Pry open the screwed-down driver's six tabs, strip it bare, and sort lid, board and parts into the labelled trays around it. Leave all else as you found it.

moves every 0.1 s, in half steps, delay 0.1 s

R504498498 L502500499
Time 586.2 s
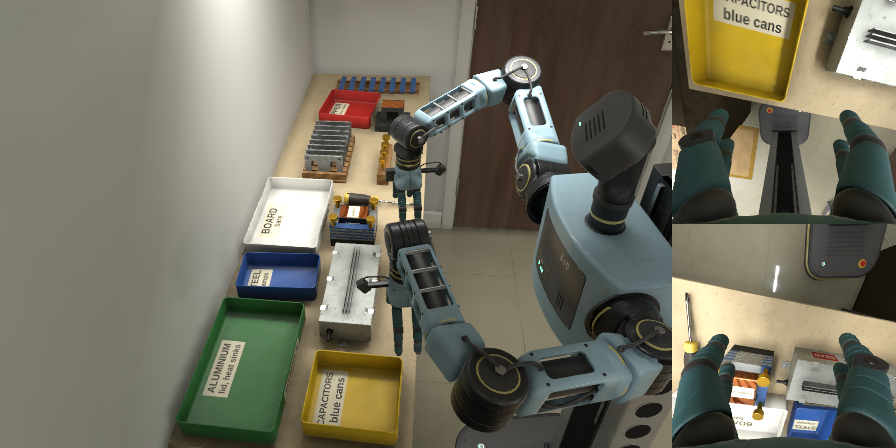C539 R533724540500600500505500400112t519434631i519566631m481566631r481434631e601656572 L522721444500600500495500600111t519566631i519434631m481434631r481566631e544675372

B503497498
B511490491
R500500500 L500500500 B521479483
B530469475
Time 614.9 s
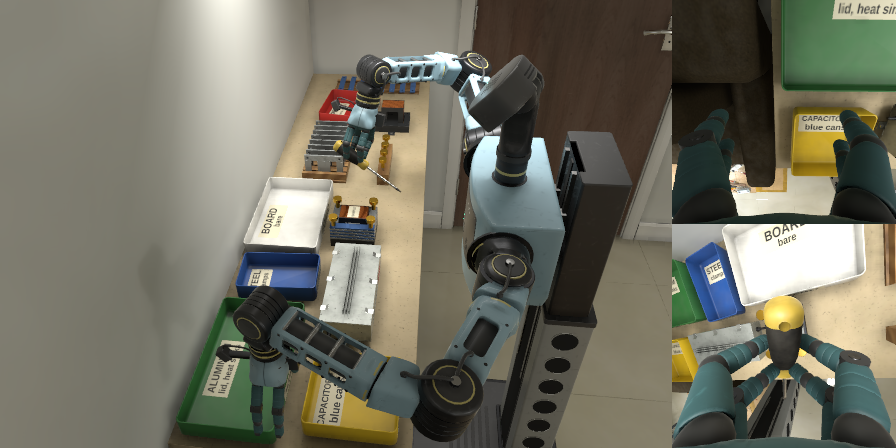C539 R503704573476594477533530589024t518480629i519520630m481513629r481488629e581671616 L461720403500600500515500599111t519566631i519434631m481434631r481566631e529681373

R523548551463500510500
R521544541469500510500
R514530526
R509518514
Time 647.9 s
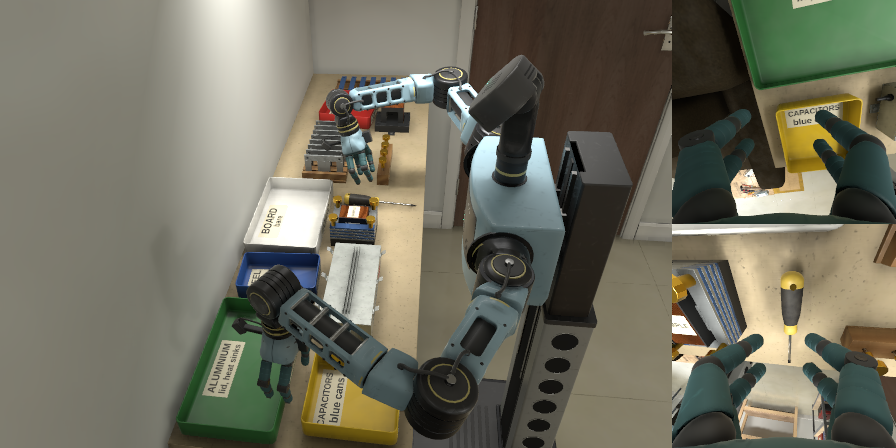C539 R509734596529594482516514598042t519471631i519530632m481529631r481471631e569680616 L466720416500600499535501594062t519538631i519459631m481459631r481540631e528682374

L535498596502544499500t500488500i500512500m500512500r500488500
L537498595502544499500t500495500i500512500m500512500r500488500
L537498595500544500500t500495500i500505500m500505500r500495500e464488527
L537500595500544500500t500497500i500506500m500506500r500494500e461488531
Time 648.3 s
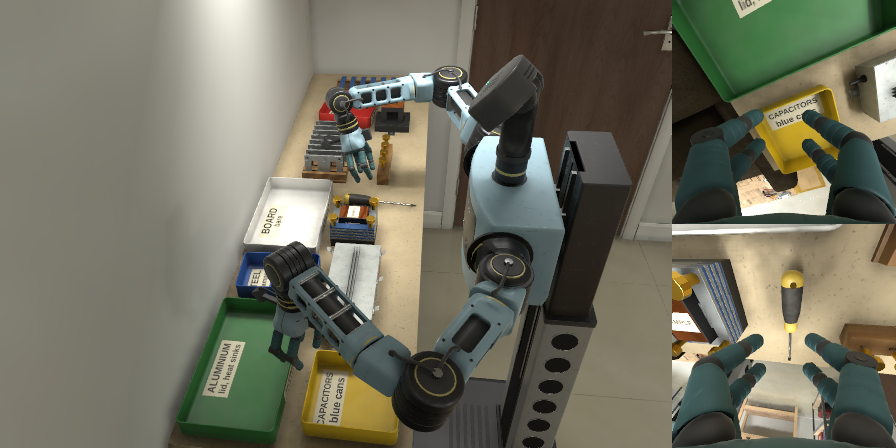C539 R509733596529594482516514598042t519471631i519530632m481529631r481471631e569680616 L471720431500600499556501583038t519527631i519472631m481472631r481527631e524682377

L535500596502544499500t500494499i500508498m500508498r500492498
L535500596502544499500t500484495i500524492m500524492r500476492
L535498596502544499500t500499500i500501500m500501500r500499500
L537498595502544499500t500505502
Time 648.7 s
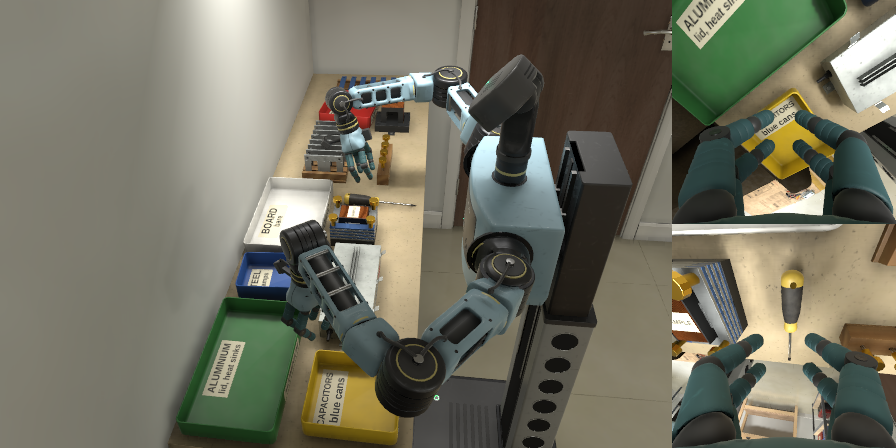C539 R509733596529594482516514598042t519471631i519530632m481529631r481471631e569680616 L476720446500600499574501567013t519515629i519486628m481486628r481513628e517680382

L536500593502544499500t500508502
L536500593502544499500
L536500593502544499500
L537498595501544502500
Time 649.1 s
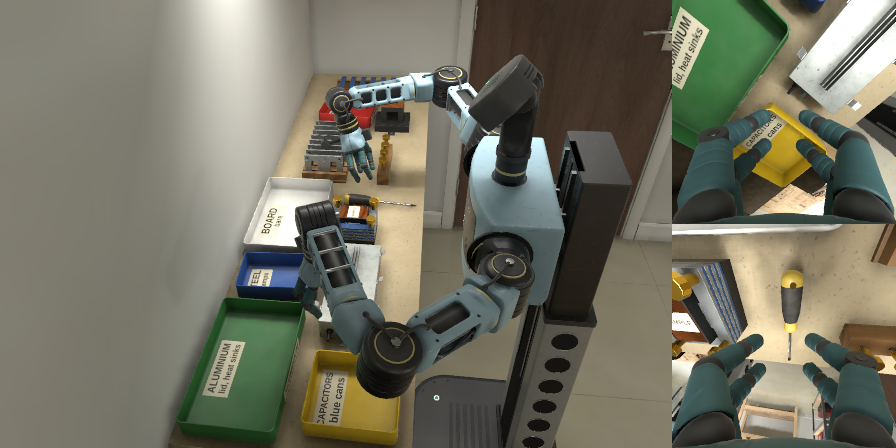C539 R509733596529594482516514598042t519471631i519530632m481529631r481471631e569680616 L482720461500600499588500548029t519523631i519478631m481478631r481522631e510680390

L535498596501544502500
L535498596503544501500
L535500594502544499500
L536500593502544499500e466492579
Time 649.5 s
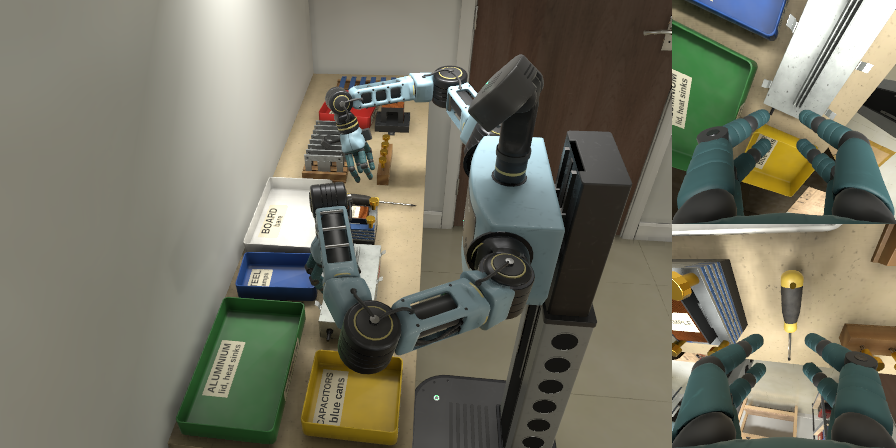C539 R509733596529594482516514598042t519471631i519530632m481529631r481471631e569680616 L487720476500600499597501526029t519523631i519477631m481477631r481522631e503679401

L536500593502544499500e469490587
L536500592502542499500
L533502586502540499500
L530518574500536500500
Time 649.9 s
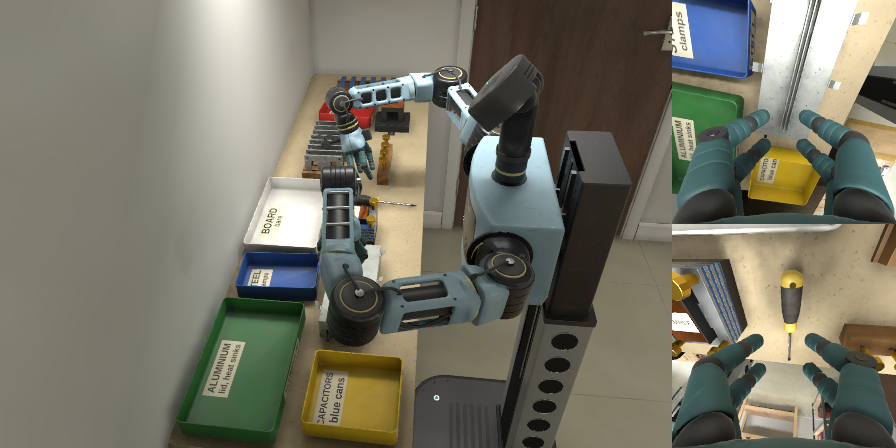C539 R509733596529594482516514598042t519471631i519530632m481529631r481471631e569680616 L493720490500600499600500503029t519523631i519477631m481477631r481522631e498678413

L526536561501530502500
L518554544503522501500
L513558529503514501500
L509546514
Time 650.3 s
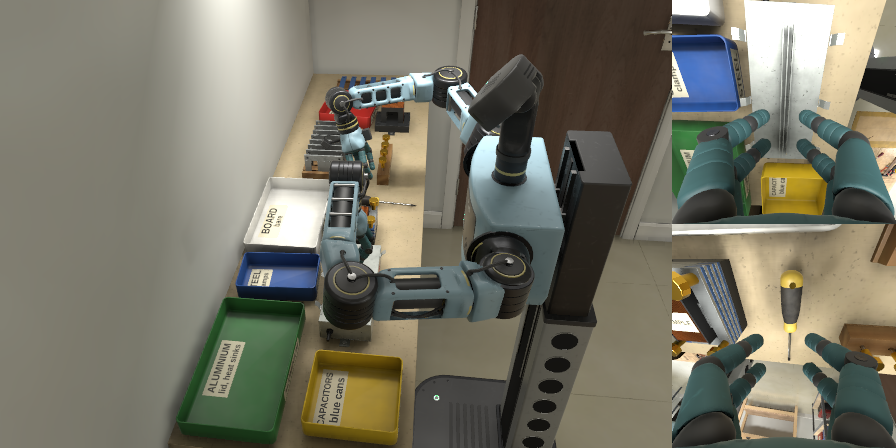C539 R509733596529594482516514598042t519471631i519530632m481529631r481471631e569680616 L496726500500600499599500487029t519523631i519477631m481477631r481522631e496679424

hold
hold
hold
L502500499
